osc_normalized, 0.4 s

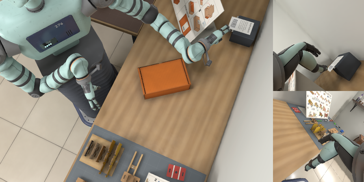R 303 16 124, 12 21 -97, 87 -49 0, 81, tips 13 -11 103, 18 87 105, 3 90 105. L 354 678 151, -11 78 -62, 9 -61 -79, 43, tips 13 -11 104, 17 -67 106, 3 -67 105. Base. Camera 759 75 1212, -34 9 -94, 50 86 -9

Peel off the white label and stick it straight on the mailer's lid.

[0.000, 0.000, 0.000, 0.000, 0.000, 0.000, -1.00, 0.000, 0.000, 0.000, 0.000, 0.000, 0.000, 0.000, 0.000, 0.000, -0.083, 0.176, -0.193, 0.070, 0.019, 0.132, 0.20, 0.000, -0.038, 0.003, 0.000, 0.039, 0.000, 0.000, 0.032, 0.000, 0.000, 0.000, 0.000]
